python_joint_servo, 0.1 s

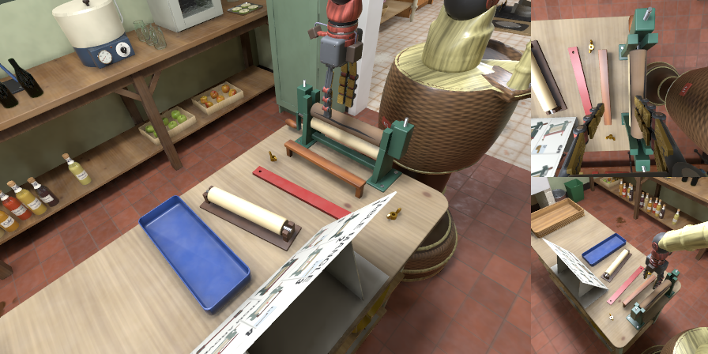R joints -17 -4 33 110 0 41 -104, 450 127 225, 0 0 -100, -86 -50 0, 62. Torso joints 254. Base. Camera 731 748 659, -7 -70 -71, -97 22 -12
arm.servo_j([-0.290, -0.075, 0.574, 1.912, 0.003, 0.724, -1.810])
arm.gripper.move(0.062)
torso.move(0.254)
base.move(0.000, 0.000, 0.000)

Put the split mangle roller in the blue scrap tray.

arm.servo_j([-0.271, -0.169, 0.561, 1.992, 0.001, 0.765, -1.827])
